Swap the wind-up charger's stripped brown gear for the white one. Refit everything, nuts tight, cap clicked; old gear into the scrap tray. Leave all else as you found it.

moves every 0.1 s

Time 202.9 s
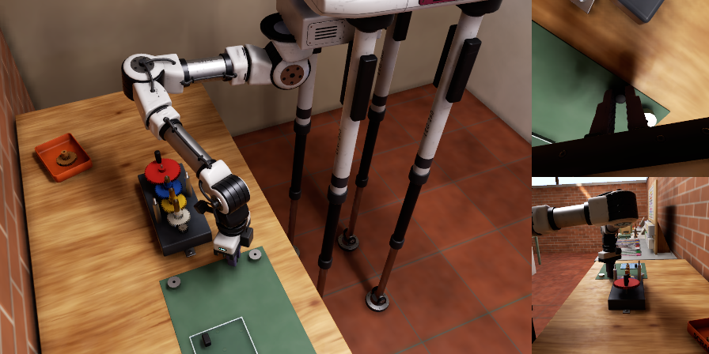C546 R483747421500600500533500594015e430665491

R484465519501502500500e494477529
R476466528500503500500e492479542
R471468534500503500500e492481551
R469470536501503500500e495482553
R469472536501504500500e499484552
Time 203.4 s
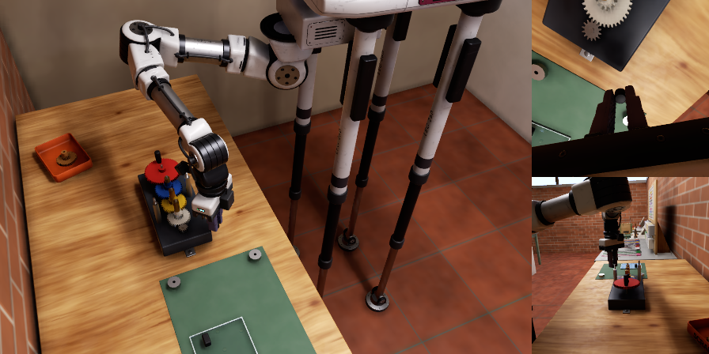C546 R470728435500600500538500593015e427654513

R469472536501504500500
R469472537501503500500
R468474537500503500500
R467479538500503500500e511493553
R466485540501503500500
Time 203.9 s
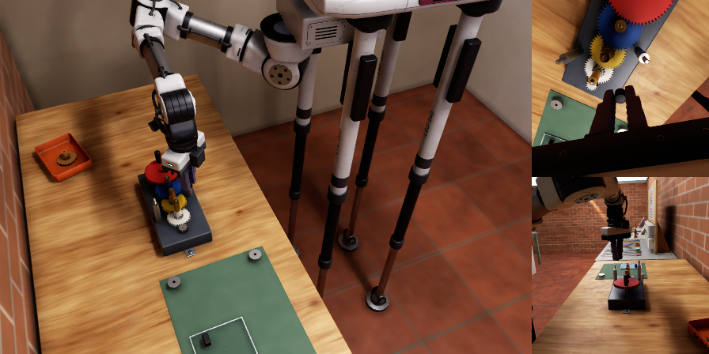C546 R454714454500600499543501590015e430650542

R465492541501504500500
R465499541
R466506539500503500500
R470510534500503501500e515509535
R481514522501503501500e509506521
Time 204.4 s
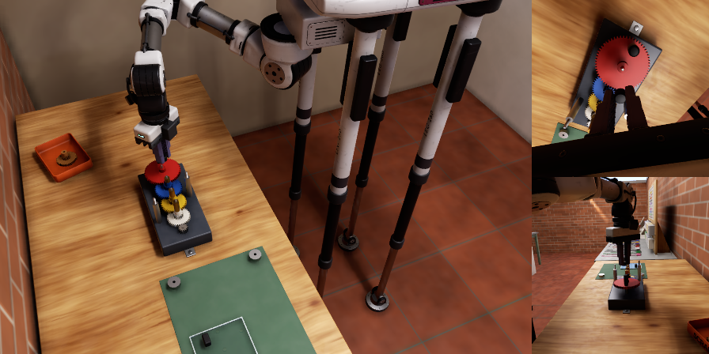C546 R437714475500600499548500588015e438654565

R491516510e503505508
R498516502
R500514500500500500500
R501508500
R500503500
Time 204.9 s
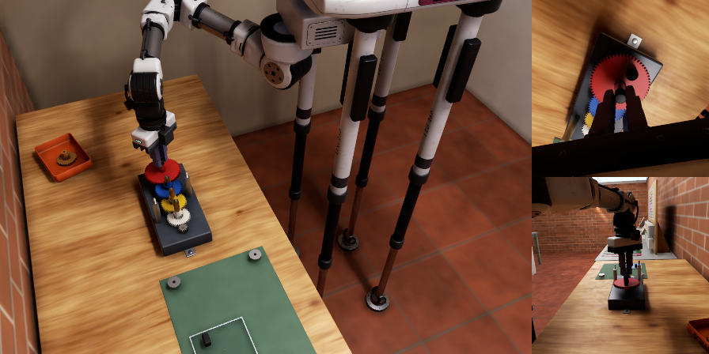C546 R435721478500600500549500587015e438657567

hold
hold
R500501500
R500502500
R500503500
R500504500
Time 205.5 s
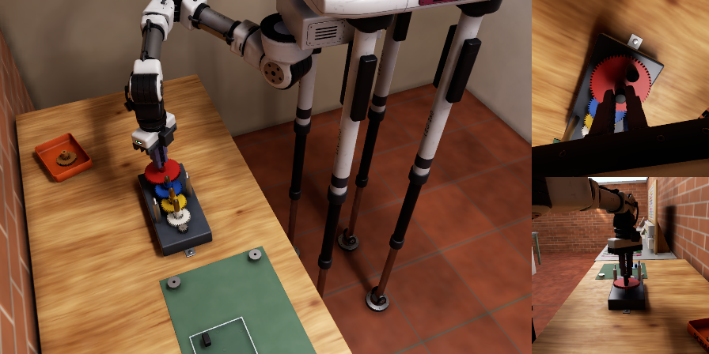C546 R434722478500600500549500587015e438657567

R500505500
R500505500
R500505500
R500505500
R500505500
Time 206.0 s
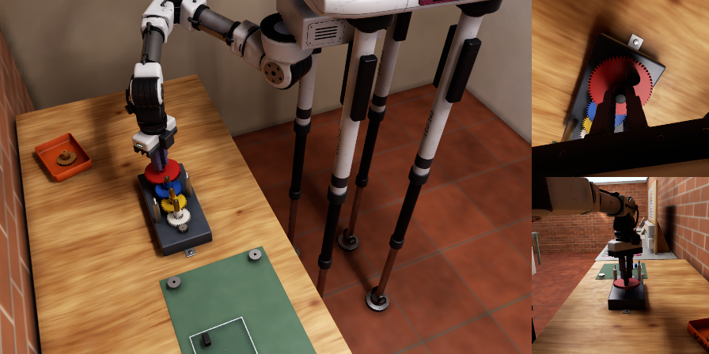C546 R434724478500600500549500587015e438658567

R500506500
R500507500
R500506500
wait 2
R500502500
R500498500
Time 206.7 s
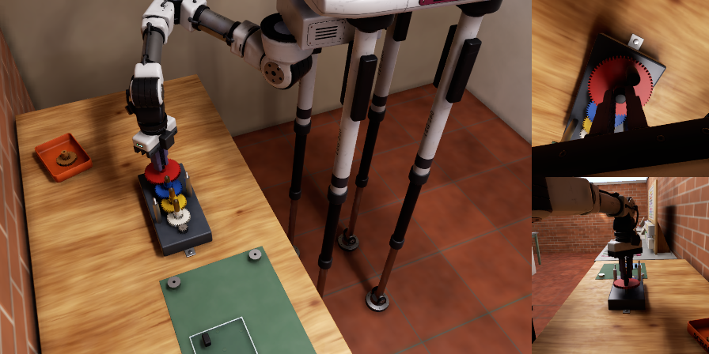C546 R434725478500600500549500587015e438659567

hold
R500497500
hold
hold
R500500500
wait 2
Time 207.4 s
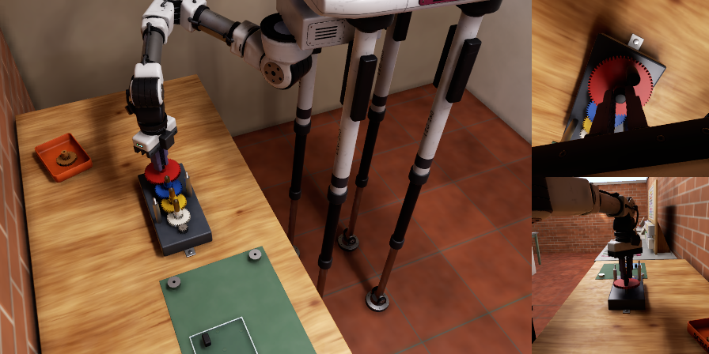C546 R434725478500600500549500587015e438659567

hold
R500500500500500500511
hold
hold
hold
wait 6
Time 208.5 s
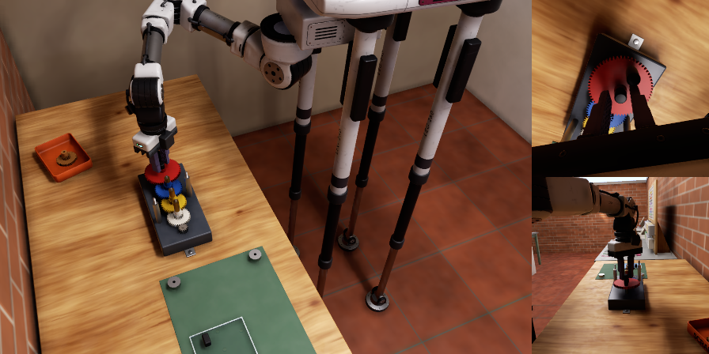C546 R434725478500600500549500587026e438659567

R500495500
R500483500
R502474495500498500509
R507474481500493500500
R511480466500489500500
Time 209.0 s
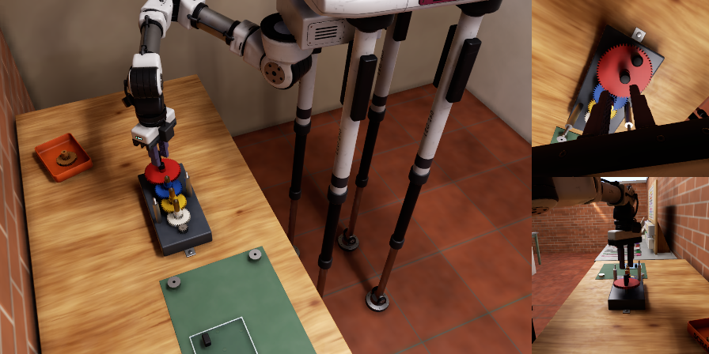C546 R436715472500600500544500590026e437655565

R514489455501488500500e481492453
R517495449500488500500e482493446
R518498447500488500500e484495444
R518500447500489500500e487499443
R518502447500489500500e491500443
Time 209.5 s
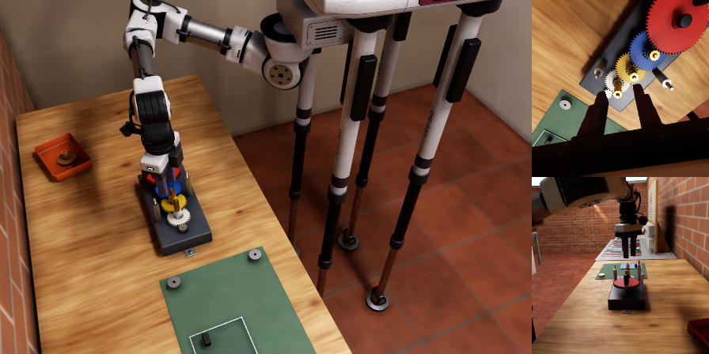C546 R445713446500600501524499597035e428652537

R518505447499489500500e495503443
R518508448499489500500e498505445
R518511449499488499500
R517513449500488500500
R517513448500488500500
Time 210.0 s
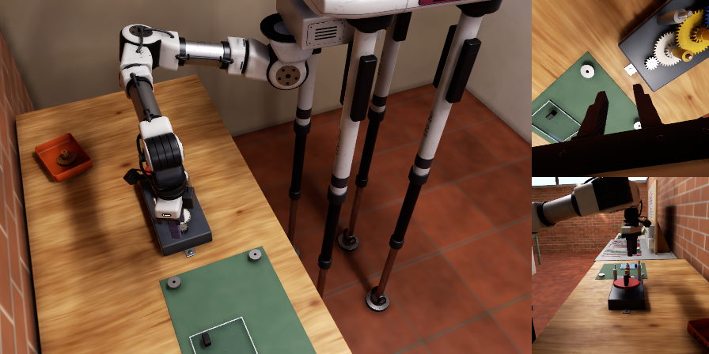C546 R454718419500600501503499600035e428656507

R517513448499488500500e511510448
R517513449499488500500e514510451
R517513449499489500500e518510450
R517514449499489500500e521511451
R517514449499488500500
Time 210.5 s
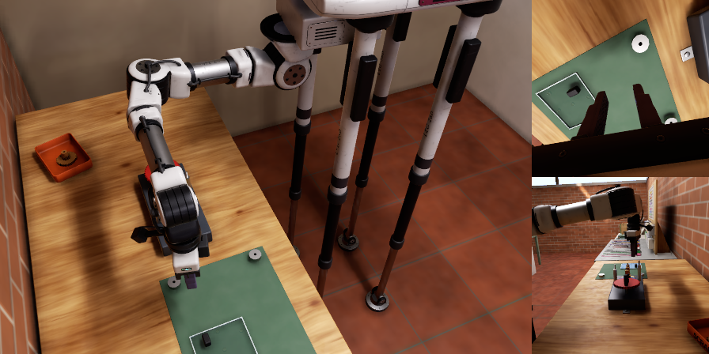C546 R463725392501600500482500598035e436662480

R517514449499488500500
R516515449500488500500
R514516455500489501500e532513460
R510520469499491501500e523510474
R505518483499493500500
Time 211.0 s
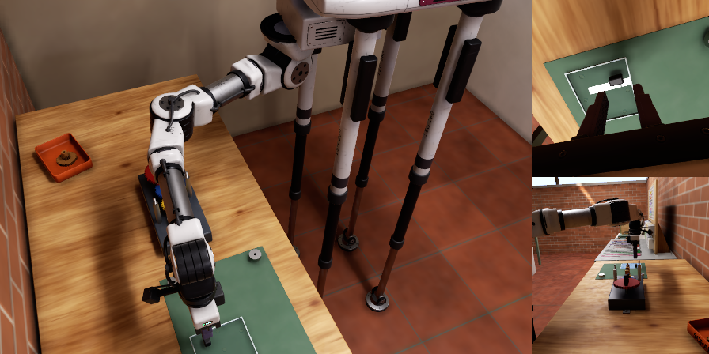C546 R470733370500600501464499593035e451669459

R500511494
hold
hold
R500500500
R500505500
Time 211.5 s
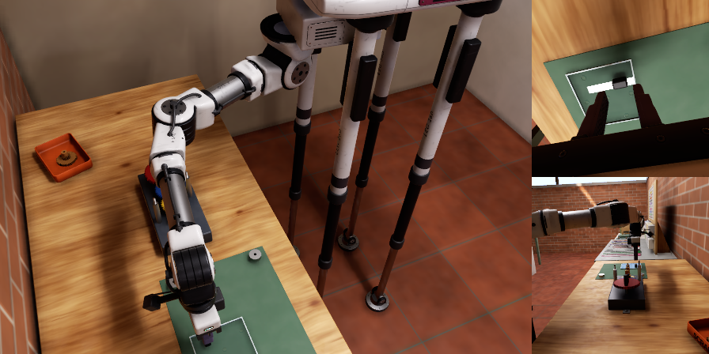C546 R470735369500600500462500592035e452671457

R500516499
R499525499
R499525500
R500518500
hold
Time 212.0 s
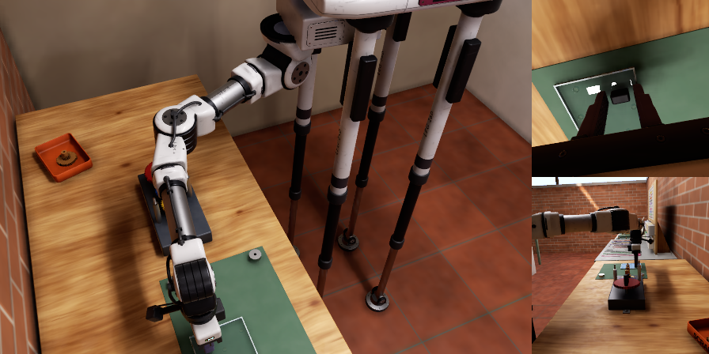C546 R470745369500600500462500592035e452676457

R500502500
R500500500499500500465
hold
R500500500500500500500
hold
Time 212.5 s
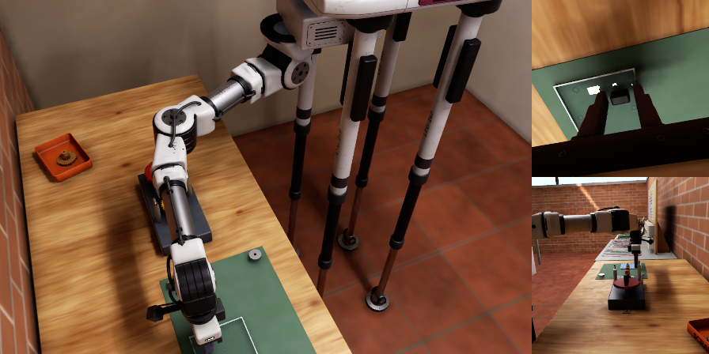C546 R470745369500600500462500592029e452677457

hold
hold
hold
hold
R498487505
R495473512e489480512
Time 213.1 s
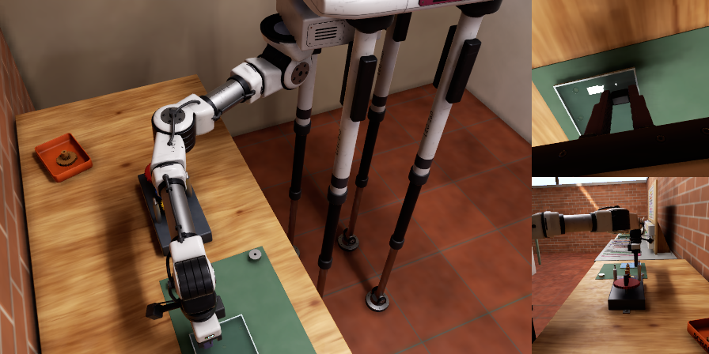C546 R469742370500600500462500592023e452676458

R490466524
R485468536
R482470543
R481470545e473480542
R482470545e477479542
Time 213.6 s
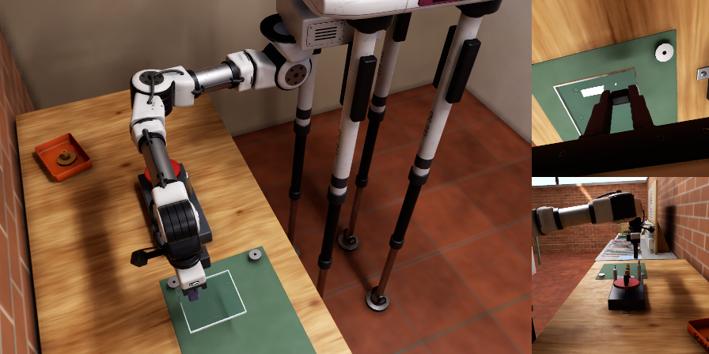C546 R462726390500600500462500592023e439665475

R482471544e480481543
R482472544500500500500
R481473545
R481476547e487486547
R480480549501500500500e489488550
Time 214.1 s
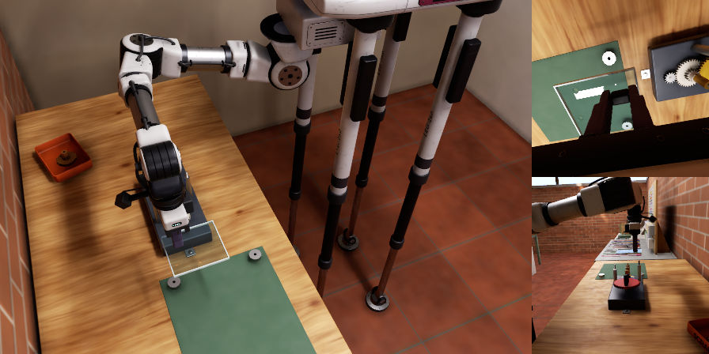C546 R452713414500600499462501592023e430657499

R479486550e491493551
R479492551e493498553
R479495551e496499555
R479496552e500498555
R479496552
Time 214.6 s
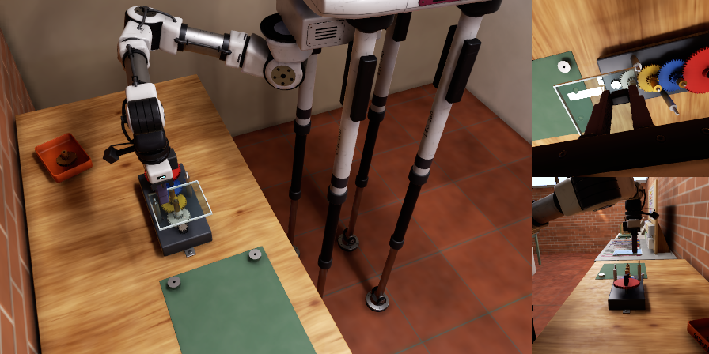C546 R442709440500600500462500592023e427654527

R479497550
R481502544
R485508536
R491512521e505504522
R497513508e502502508
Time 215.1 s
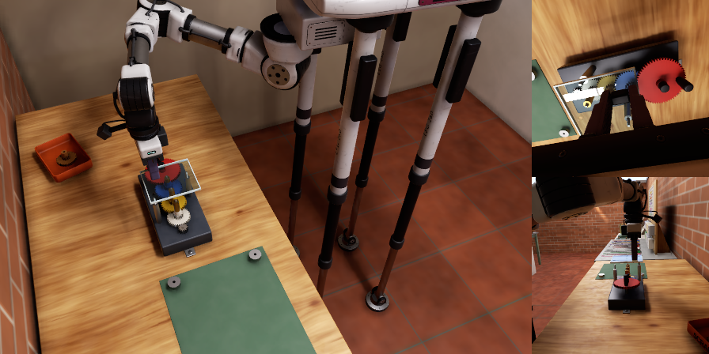C546 R434712458500600500462500592023e430658548

R500508500e500501500
Re499503500
hold
hold
R500500500
R500501500
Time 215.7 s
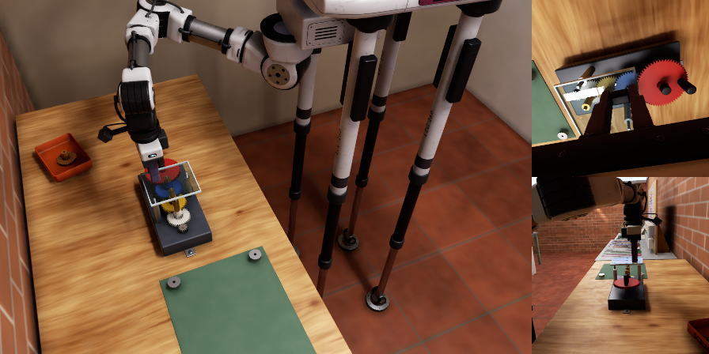C546 R434713458500600500462500592023e429659548

R499502500
R500504500
R500504500
R500505500
R500505500
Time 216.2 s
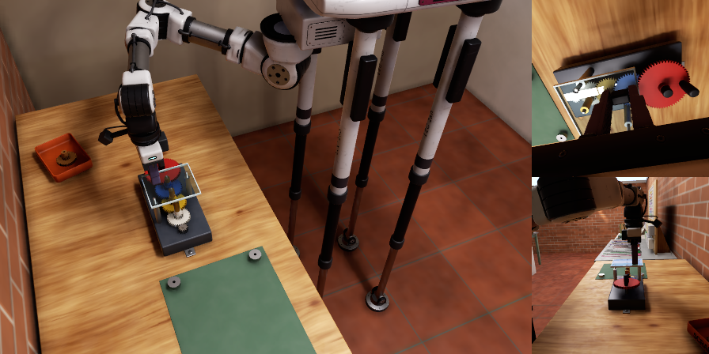C546 R434716458500600500462500592023e429660548

R500505500
R500505500
R500505500
R500505500
R500505500
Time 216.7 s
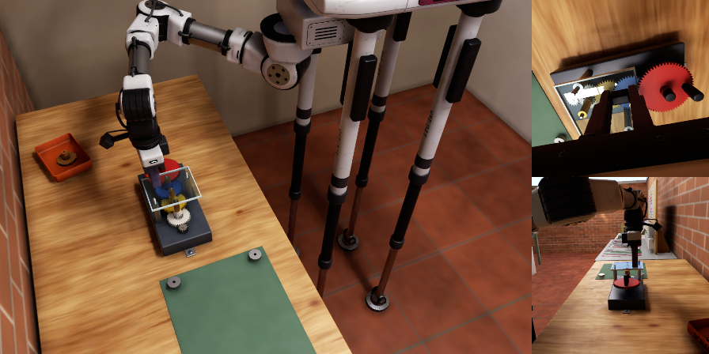C546 R434718458500600500462500592023e429661548

R500505500
hold
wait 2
R500501500500500501512
hold
hold
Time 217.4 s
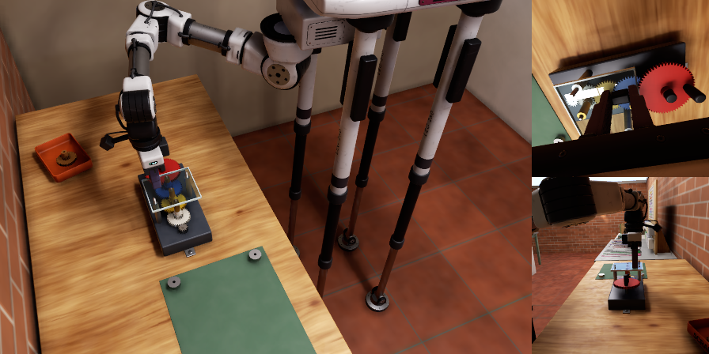C546 R434719458501600500462500592028e429662548

hold
hold
R500500500
R500496500
R500488500
R501482494500490500506
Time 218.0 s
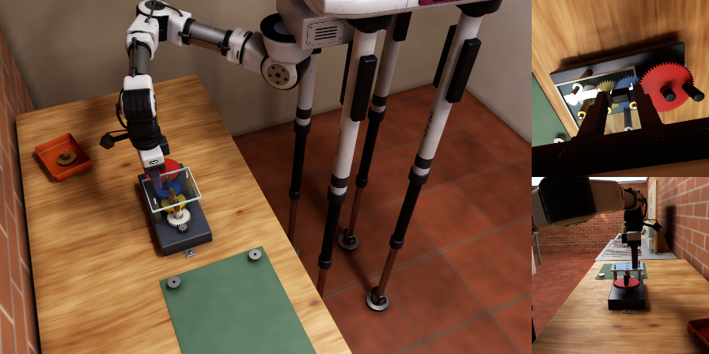C546 R434717458500600500462500592035e429661548

R505480482500471500500e496494481
R509486468500456500500e492499466
R512494456500450500500e491503454
R514502451500450500500e492507448
R514506451500450501500e495509448
